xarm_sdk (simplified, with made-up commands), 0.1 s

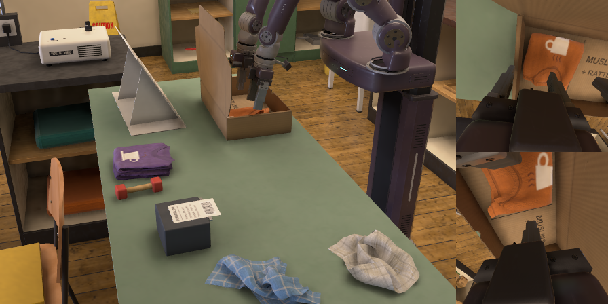R 466 -88 115, 16 0 -99, 99 -1 16, 0. L 459 60 112, 22 0 -97, -3 -100 -1, 70. Base. Camera 984 1673 815, -23 -86 -47, -96 26 -1
right.set_servo_cartesian([466.3, -87.9, 114.7, 170.5, -0.2, 89.6])
right.set_gripper_position(0)
left.set_servo_cartesian([459.3, 59.9, 112.3, -179.5, -12.8, -1.7])
left.set_gripper_position(631)
base.move(0.0, 0.0, 0.0)

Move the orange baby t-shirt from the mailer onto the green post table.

right.set_servo_cartesian([463.9, -87.0, 113.6, 171.1, -0.5, 89.7])
right.set_gripper_position(136)
left.set_servo_cartesian([457.1, 60.3, 111.3, -179.0, -12.1, -6.8])
left.set_gripper_position(617)
